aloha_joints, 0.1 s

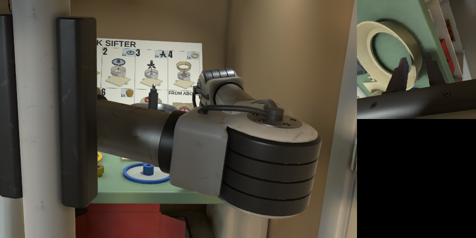R joints 106 87 -90 127 -101 68 -73, 618 -255 890, 43 2 -90, -90 -9 -43, 30. Torso joints 621. Base. Camera -232 -350 1221, 95 20 -25, 22 -97 6
[1.851, 1.517, -1.571, 2.216, -1.756, 1.185, -1.279, 0.27, 0.621, 0.000, 0.000, 0.000]

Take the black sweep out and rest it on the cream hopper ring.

[1.865, 1.537, -1.536, 2.230, -1.718, 1.200, -1.282, 0.27, 0.621, 0.000, 0.000, 0.000]
